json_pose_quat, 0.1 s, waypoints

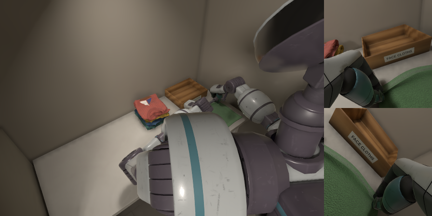R 851 -180 804, 18 -21 -96, 82 57 3, 0, tips 22 47 154, 25 65 155, 9 54 86. L 729 2 804, 20 -23 -95, -81 -58 -3, 0, tips 20 -46 154, 26 -63 155, 8 -54 83. Base. Camera -158 256 1701, 73 -4 -68, -7 -100 -2
{"right": {"position": [0.851, -0.180, 0.804], "rotation": [0.130, 0.461, 0.876, -0.054], "gripper": 0.000, "thumb": [0.022, 0.047, 0.154], "index": [0.025, 0.065, 0.155], "middle": [0.009, 0.054, 0.086]}, "left": {"position": [0.729, 0.002, 0.804], "rotation": [0.057, 0.877, -0.455, 0.144], "gripper": 0.000, "thumb": [0.020, -0.046, 0.154], "index": [0.026, -0.063, 0.155], "middle": [0.008, -0.054, 0.083]}, "base": [0.000, 0.000, 0.000]}

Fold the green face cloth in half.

{"right": {"position": [0.842, -0.188, 0.828], "rotation": [0.146, 0.465, 0.873, -0.021], "thumb": [0.024, 0.075, 0.143], "index": [0.031, 0.037, 0.143], "middle": [0.009, 0.054, 0.080]}, "left": {"position": [0.720, -0.003, 0.827], "rotation": [0.026, 0.874, -0.459, 0.156], "gripper": 0.001, "thumb": [0.024, -0.076, 0.142], "index": [0.030, -0.037, 0.143], "middle": [0.009, -0.054, 0.079]}}
